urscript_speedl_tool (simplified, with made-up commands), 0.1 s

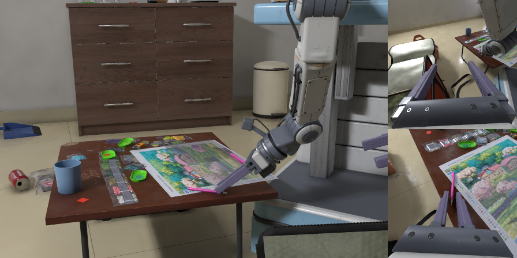R 63 392 947, -71 67 21, 29 0 96, 18. L 312 229 698, -93 33 14, 14 -1 99, 80. Camera 411, 0 25 97, 100 1 0

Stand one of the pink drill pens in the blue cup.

right: speedl(in_tool([0.000, 0.000, 0.000, 0.00, 0.00, 0.00]), a=5)
right: rq_move(198)
left: speedl(in_tool([0.000, 0.000, 0.000, 0.00, 0.00, 0.00]), a=5)
left: rq_move(0)
